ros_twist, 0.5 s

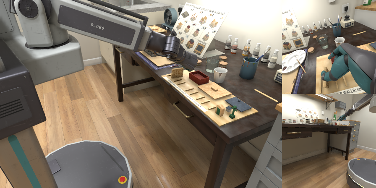R 598 -204 851, 41 61 -68, 74 -66 -14, 27, tips 15 15 122, 16 77 123, 6 36 86, -8 31 78, -18 32 70. Base. Camera -150 -777 1267, 53 65 -54, 77 -64 -2

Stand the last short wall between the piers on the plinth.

twist: {linear: {x: 0.007, y: 0.028, z: -0.001}, angular: {x: -0.27, y: 0.72, z: -0.98}}
gripper: {position: 0.011}
thumb: {thumb_x: 0.000, thumb_y: 0.022, thumb_z: 0.000}
index: {index_x: 0.000, index_y: -0.013, index_z: 0.001}
middle: {middle_x: 0.000, middle_y: 0.000, middle_z: 0.000}
ring: {ring_x: 0.000, ring_y: 0.000, ring_z: 0.000}
little: {little_x: 0.000, little_y: 0.000, little_z: 0.000}
cmd_vel: {linear: {x: 0.000, y: 0.000}, angular: {z: 0.000}}
